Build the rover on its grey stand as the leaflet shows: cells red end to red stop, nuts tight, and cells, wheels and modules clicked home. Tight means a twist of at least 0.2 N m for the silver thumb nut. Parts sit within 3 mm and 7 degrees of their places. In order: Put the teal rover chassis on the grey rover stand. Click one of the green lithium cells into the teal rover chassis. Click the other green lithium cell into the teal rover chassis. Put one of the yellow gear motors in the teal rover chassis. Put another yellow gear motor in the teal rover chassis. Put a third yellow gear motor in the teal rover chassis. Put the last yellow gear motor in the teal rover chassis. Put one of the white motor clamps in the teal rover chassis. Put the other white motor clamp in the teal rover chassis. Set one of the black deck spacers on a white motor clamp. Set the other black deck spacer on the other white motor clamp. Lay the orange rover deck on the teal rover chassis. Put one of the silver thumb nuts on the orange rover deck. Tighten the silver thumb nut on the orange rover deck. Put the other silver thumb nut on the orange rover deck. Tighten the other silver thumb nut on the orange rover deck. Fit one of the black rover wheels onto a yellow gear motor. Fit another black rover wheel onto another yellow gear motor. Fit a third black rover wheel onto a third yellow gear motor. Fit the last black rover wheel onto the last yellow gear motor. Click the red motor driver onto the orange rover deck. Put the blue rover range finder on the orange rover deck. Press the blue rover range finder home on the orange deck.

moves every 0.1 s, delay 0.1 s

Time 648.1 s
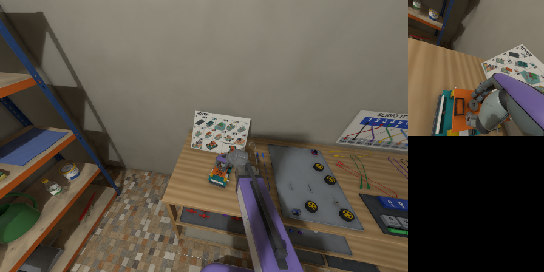C541 R526693393501600500429501570032t515524622i524572623m506571623r492532577l481533569e548639351

R501499501500440501500
R501499500500440501500
R500499500499441501500
R500499500498441501500
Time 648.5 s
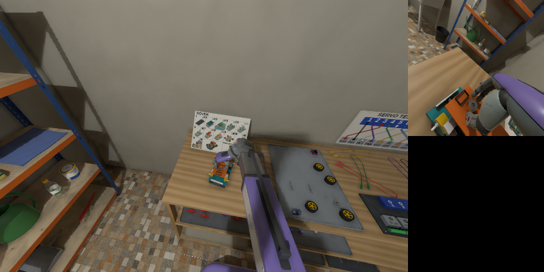C541 R526693393501600502400501495032t515524622i524572623m506571623r492532578l482532570e552640372

R500499500498441500500
R501500500499441500500i500501500m501500500
R500500500499454500500t500504500i500498500m501497500
R500500500498475500500t500505500i500494500m500495500
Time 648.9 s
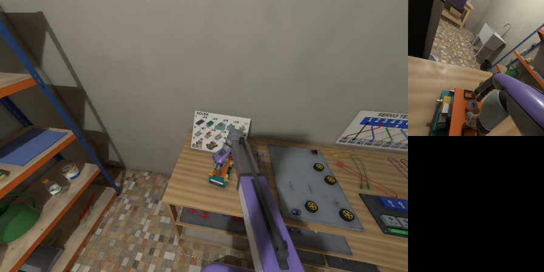C541 R526694393500600501431501427031t515525622i524572623m506570623r492532578l482532570e543640390

Ri500491500
R501500499499500500500t500504500i500496500m500495500
R501499498500502500500t500504500i500496500
R501499499500502500500t500503499i500499500m500499500
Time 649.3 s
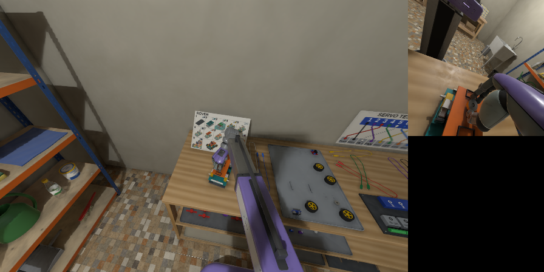C541 R526694393500600500436500423021t515529622i524565623m506565623r492532578l482532570e542641392

R501499499500515500500t501507497i499497499m500498498r500499497l501500498
R501500499500536500500t502510497i499496499m500496498r500499496l501499496
R501499498500550500500i499495498r500499496l502499496
R501499498501556501500t502510497i499494499r500499496l502499496
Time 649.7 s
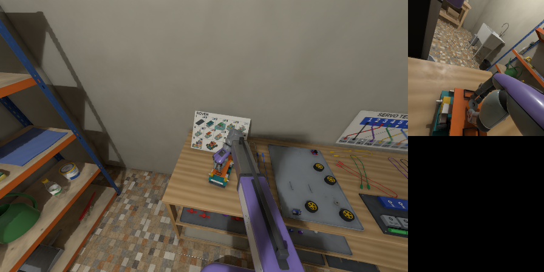C541 R526694393501600500410501456019t514530621i524565623m506564622r492531575l483531567e549641384

R501499498501557501500r500499496l501499496
R501498498501557501500t502511497m499495499r500499496l501499496
R500499498501558500500r500499496l501499496
R500499498501558500500r500499496l501500497
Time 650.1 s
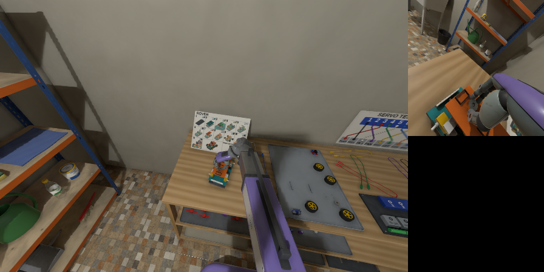C541 R526694393501600499406501533019t514530621i524564623m506564623r492530571l484530561e552640363

R500499498501558500500t503511497r500499496l500500498
R500499498501557500500r500499496l500501498
R500499498501556500500i499494499r500499496
R500499498502554500500
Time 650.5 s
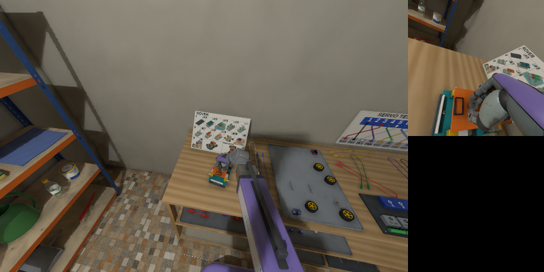C541 R526694393500600498458501591018t514531621i524565623m505564623r492528566l483531558e542640345

R500499498502552499500t503509497i499493498r499500497l500500499
R499499499501551499500
R499499499501552499500
R500499499501555499500
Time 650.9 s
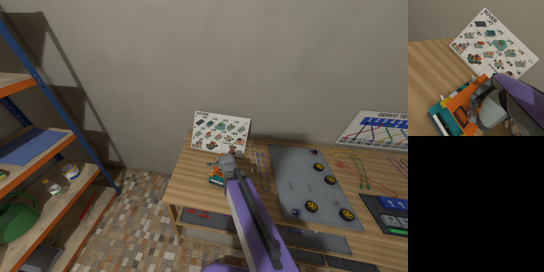C541 R526694393499600499528501596018t515531621i524565623m505564623r492528565l483531557e527640341

R500499500500557499500
R500498500500558499500
R500498500500558499500
R500499500500558499500
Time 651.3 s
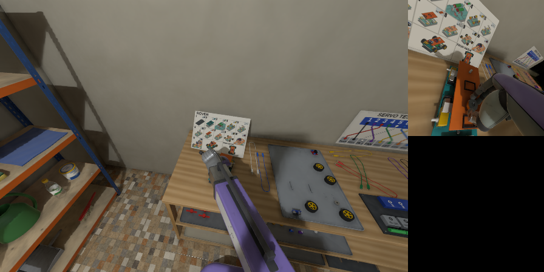C541 R526694393499600501588501547019t515531621i524565623m505564623r492528565l483531557e512640352

R500499500499558499500
R500498501499558499500
R500498501499553499500
R501498500499541500500
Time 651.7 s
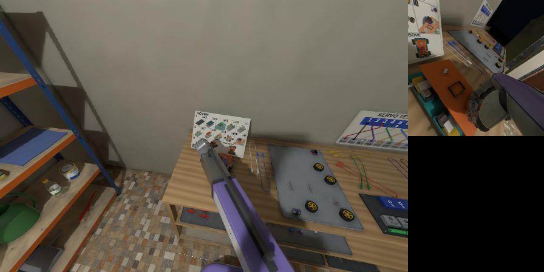C541 R526694393500600501596501471018t515531621i524565623m505564623r492528565l483531557e506641372

R501498500499527500500
R501498499499513500500
hold
hold
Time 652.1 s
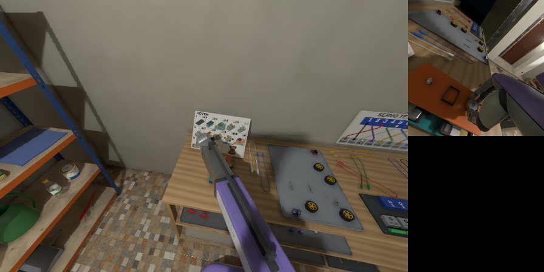C541 R526694393500600501586500449019t515531621i524565623m505564623r492528565l483531557e507641379

R501498500500499500500
R501498500500494500500t501504499i500497499m500498499
R501498500500475500500t500499500i500501500m500501500r500500499
R501497499500455500500r500500499
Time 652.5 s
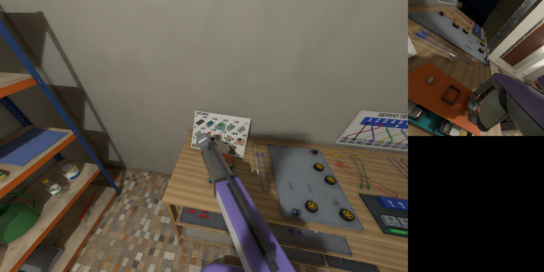C541 R526694393500600500592500462020t515530622i524565623m505565623r492528565l483531557e506641376

R501497498500444500500t500499500i500501500r499500500
R500498498500442500500i500501500m500501500r499500500
R500499498501441500500t500498500i500502500m500502500r500501500
R501499498501441500500t500496500i500504500m500504500r501500500
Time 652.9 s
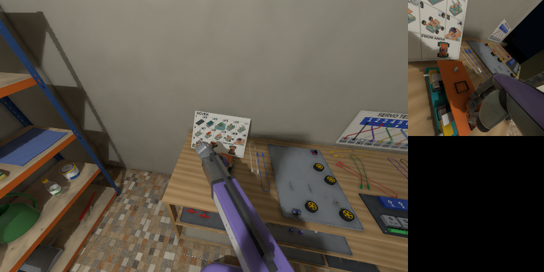C541 R526693393500600499592501539023t515529622i524567623m505566623r492528565l483530557e510640355

R502499498501441500500i500503500
R501499498501441501500m500503500r500500504l500500506
R501499499502443501500t500499500i500501500m501502500r500500505l500500505
R502499499502446501500t500499500r499502508l500501509
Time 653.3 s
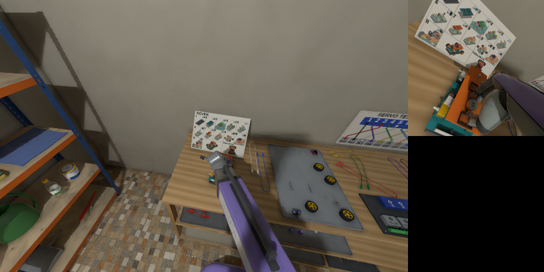C541 R526693393501600499535501594030t515525622i524570623m506570623r492528569l483530561e525639342

R502499499501446501500r499502506l500501505
R502499500501446501500r499501503
R502498501501446502500r500501503l500501502
R502498501500444502500r500501503l500501502
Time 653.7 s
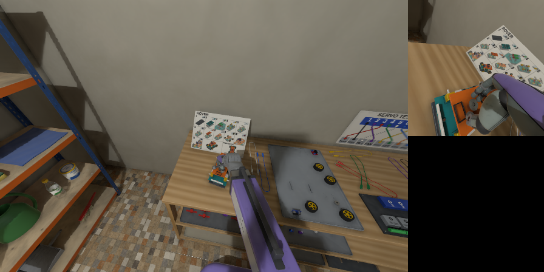C541 R526694393502600499461501592031t515525622i524570623m506571623r491530575l482531566e541639344

R501498501500442502500l500501502
R501499501500442502500l500501504
R501499500499442502500
R501499500499440501500l500500502
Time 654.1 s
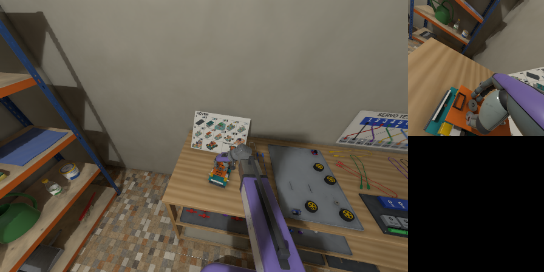C541 R526693393502600501406501535031t515525622i524570623m506571623r491531578l482532569e552640361

R500499500499441501500l500500501
R500499500499441501500
R500499500498441501500
R500499500498441500500i500501500m500499500
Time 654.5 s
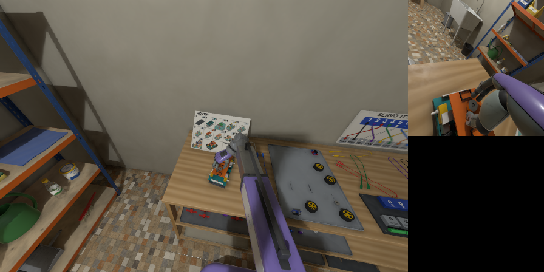C541 R526694393500600502410501456031t515525622i524570623m506571623r491531578l482532570e549640383

R500500500498454500500t500503500i500498500m500496500
R500500500498475500500t500504500i500497500m500495500
Ri500497500m500495500
R501499499500500500500t500504500i500497500m500495500
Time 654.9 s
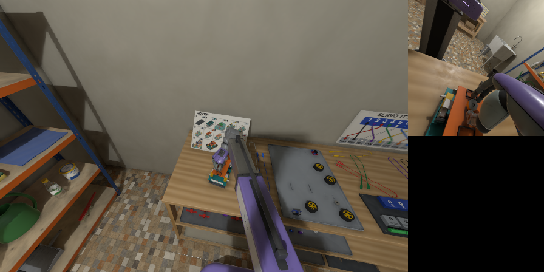C541 R526694393500600500437500423024t515528622i524568623m506566623r491531578l482532570e542641392

R501499499500502500500i500497500
Rt500503500i500497500m500500499
R501499499500515500500t500499500i500496500m500500499
R501499499500536500500t500503499i499500500m500495499
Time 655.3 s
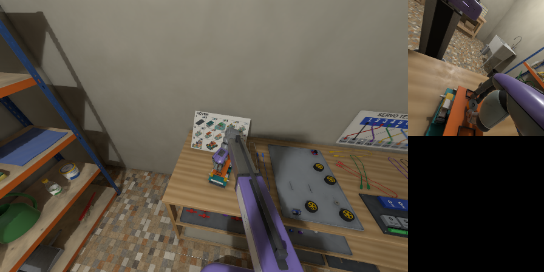C541 R526694393500600500431500428022t515529622i524566623m506566623r491531578l482532570e543641391

R501499498500551500500t501508497i499498499m500492498r500499497l501500498
R501499498500556500500t502513497i499496499m499492498r500499496l501499496
R501499498501557501500t502511497r500499496l502499496
R501498498501557501500t502511497r500499496l502499496
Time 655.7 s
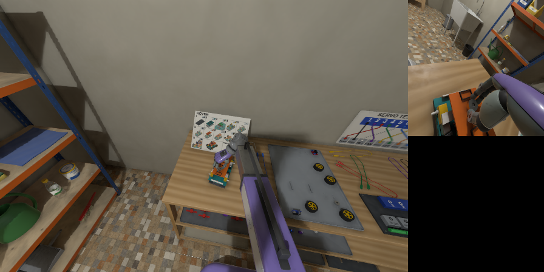C541 R526694393501600500400501494019t515530622i524565623m506563623r492530575l483531566e552641374

R501498498501557501500i499496499r500499496l501500496
R501499498501558500500r500499496l501499496
R500499498501558500500r500499496l501499496
R500499498501557500500r500499496l501500496
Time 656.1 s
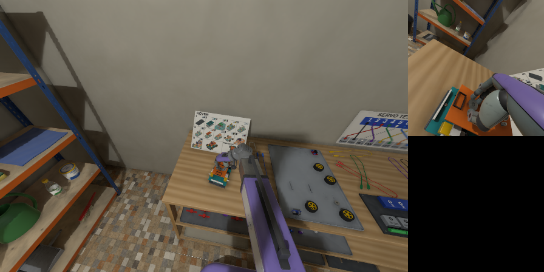C541 R526694393500600499426501567019t515531622i523565623m506563623r492529571l484530561e549640353

R500499498501556500500
R500498498501554500500i500495499r500499496
R499498498501552499500r500500496l500500499
R499499499501552499500
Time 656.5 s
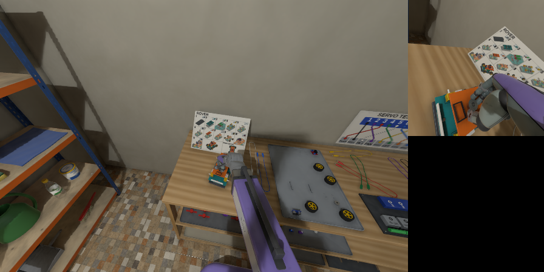C541 R526694393499600498492502600018t515531621i524565623m506564623r492528567l484531558e535640341

R499499499501553499500
R500499500501555499500r500500497
R500498500501556498500
R500498500500558498500
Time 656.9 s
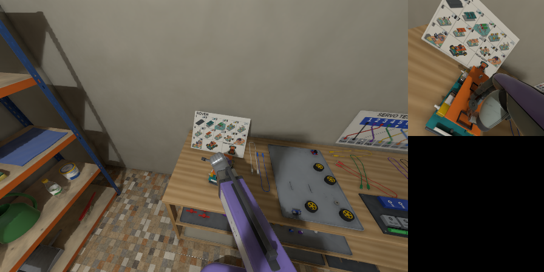C541 R526694393499600500563501578018t515531622i524565623m506563623r492528565l484531557e519640345

R500498501500558499500
R500499501500557499500
R500499500499557499500
R500499500499557499500
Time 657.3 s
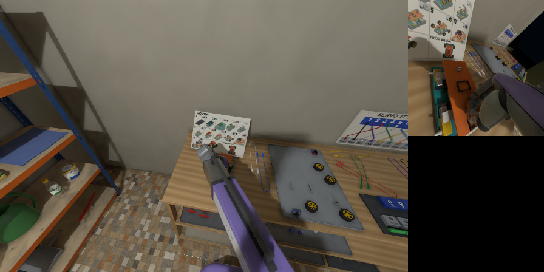C541 R526694393499600501600501509018t514531622i524565623m506563623r492528565l484531557e507641362

R500498501499553500500
R501498500499541500500
R501498500499527500500
R501498500499513500500
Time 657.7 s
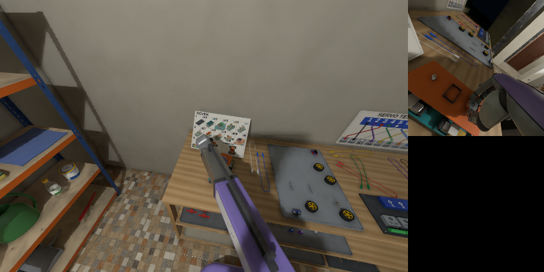C541 R526694393500600501588501453018t514531622i524565623m506563623r492528565l484531557e507641378

Rt502510497i499496499r500501498
hold
Rt502508498i499497500m501494498
Rt501507498m501495498
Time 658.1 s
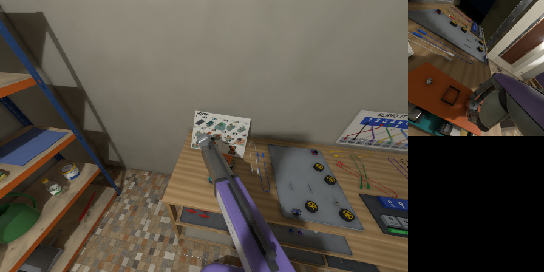C541 R526694393500600500586500449019t514531622i524565623m506564623r492529565l484531557e507641380

R500498499500499500500t501503499i500499499m500498499r500500499l500501500
R500498499500497500500t500501500i500500499m499500500r500500501l501500500
R500498498500481500500t500499500m499500500r500500501l500499500
R501497498500460500500i500501500m499500500r500499500l500499500
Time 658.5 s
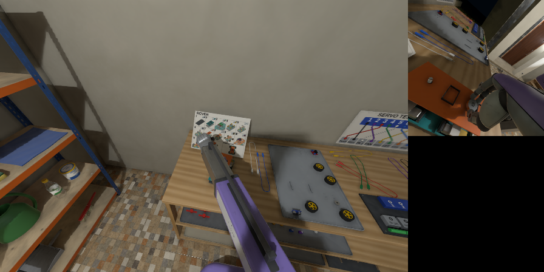C541 R526694393500600500591500458021t514530622i524566622m506565624r493529565l484531556e506641377

R501497498500446500500t500499499m500501499r500500499
R501498498501442500500t500498499i500502500m500502499
R501499498501441500500t500495500i500505500m500506499r500501502l500500502
R501499498501441500500m501506500r499501506l500500505
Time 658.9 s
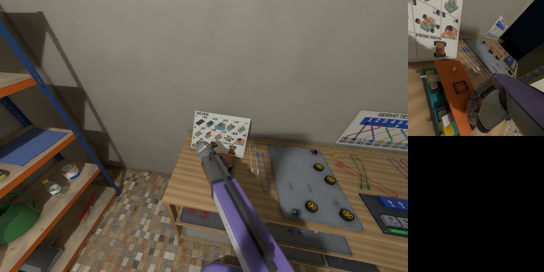C541 R526693393499600499594501533026t514527621i524569622m505568623r493529566l483530557e509640357

R501499498501440500500m501504500l499501510
R501499498501441500500i500500501l500501508
R501499498501443501500r500501503
R501499499502445501500i500499500r500501503
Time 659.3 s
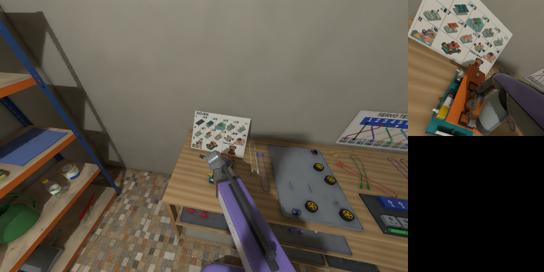C541 R526694393500600498540501591032t514524622i524571623m506572623r492530573l482531565e523639342

R502499499502446501500r500501503l500501502
R503499499501446501500r499501503l500501502
R503498500501445501500t501500500r499501503l500501502
R502498501501444502500l500501502
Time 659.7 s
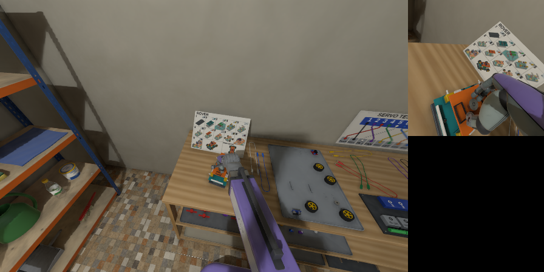C541 R526694392502600499467501594032t515524622i524570623m506572623r491531577l482532567e540639343

R501498501500442502500r500500501l500501502
R501499501500441502500l500501502
R501499500500440502500
R501499500499441501500
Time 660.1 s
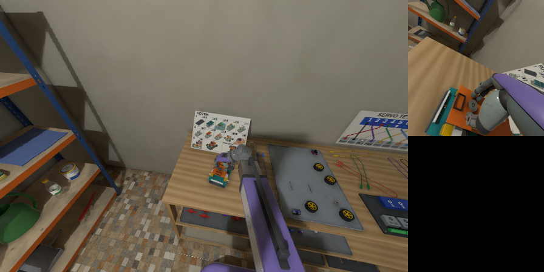C541 R526694393501600501409501540032t515524622i524571623m506572623r491531578l482533569e551640360

R500499500499442501500l500500501
R500499500499441501500
R500499500499440501500l500500501
R500499500499441500500
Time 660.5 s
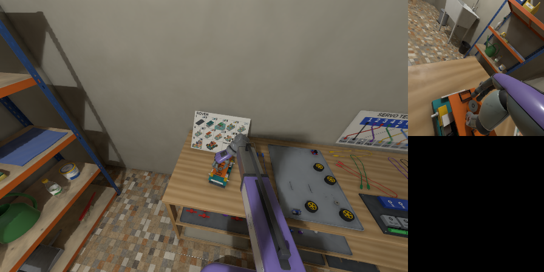C541 R526694393500600502408501461032t515524622i524571623m506572623r491531578l482532570e549640381

R500500500498450500500t500502500i500498500m500497500
R500500500498469500500t500504500i500496500m500495500
R501500499499487500500i500496500m500495500
R501499499499498500500t500504500i500496500m500495500
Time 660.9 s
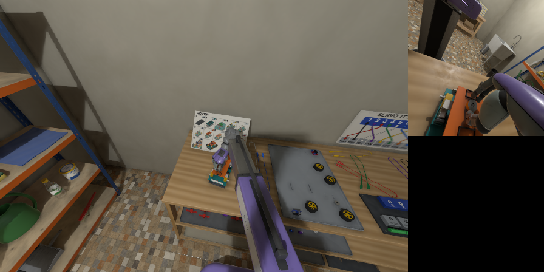C541 R526694393500600501436500423025t515527622i524567623m506567623r491531578l482532570e542641391

R501499499499502500500t500503500i500496500m500495500
Rt500499500m500499500
R501499499500509500500t500503499i499499500m500499499r500500499
R501499499501529500500t501509497i499498499m500496498r500499496l501499497
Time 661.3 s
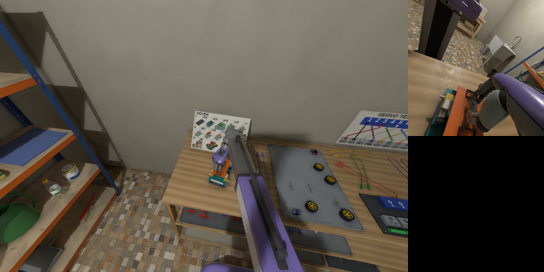C541 R526694393500600500433500426022t515528622i524565623m506565623r491531578l482532570e543641391

R501499499501547500500t501512497i499496499m500495498l502499496
R501499498500556500500t501510497i499495499r500499496
R501499498500558501500t502510497i499494499m500494498r500499496l502500496
R501499498501557501500r500499496l501499496
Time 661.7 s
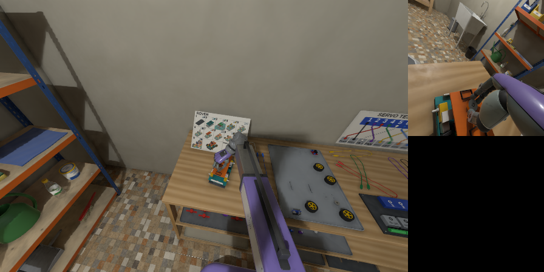C541 R526694393501600500401501488019t514530621i523564623m506564622r491530574l483531565e552641375

R501499498501557500500r500499496l501499496
R501499497501558500500r500499496l501499496
R500499497501557500500t503510498m499494498r500499496
R500499497501557500500r500499496l500500498
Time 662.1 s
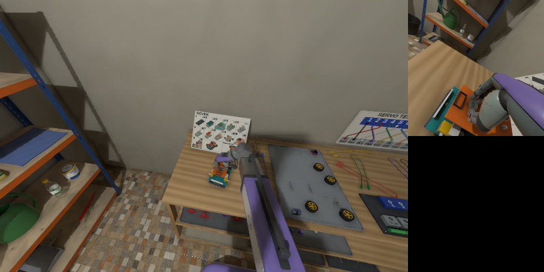C541 R526694393501600499422501562019t514530621i523564623m506564622r492529570l484530560e549640354

R500499498501557500500r500499496l500500498
R500499498502554500500
R500499498502553500500t503509497r500500496l500501499
R499499499501552499500
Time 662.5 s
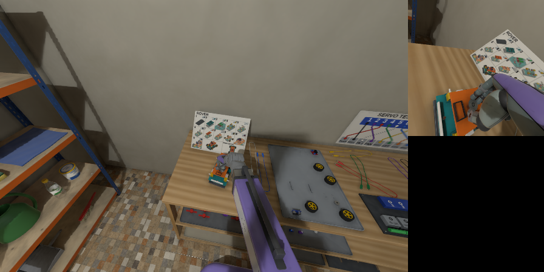C541 R526694393499600499487501599018t515531622i523565623m506564623r492528566l483530557e536640341

R499499499501552499500
R499499500501554499500
R499499500501556499500
R499499500500558499500
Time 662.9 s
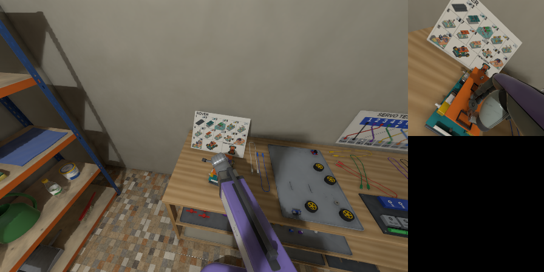C541 R526694393499600500558501582018t515531621i523565623m506564623r492528565l483531557e520640344

R500499500500558499500
R500499500499557499500
R500499500499558499500
R500499500499558499500
